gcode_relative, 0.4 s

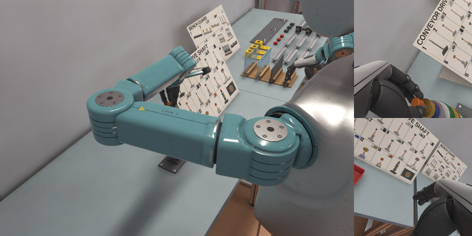R 404 -339 213, 0 0 -100, 100 0 0, 96, tips 15 -12 123, 21 106 124, 4 106 125. L 530 160 271, 0 1 -100, -100 2 0, 11, tips 15 -33 124, 24 -56 125, 7 -61 125. Base. Camera -194 554 844, 69 -39 -61, -54 -84 -6

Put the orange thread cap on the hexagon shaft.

T2 G91 G1 X0.2 Y0.0 Z-4.5 A0.1 B0.0 C0.0 S0.0
T2 M100 (thumb) 0.6 -1.1 -0.6
T2 M100 (index) 0.0 -1.0 -0.2
T2 M100 (middle) -0.5 0.9 -0.8
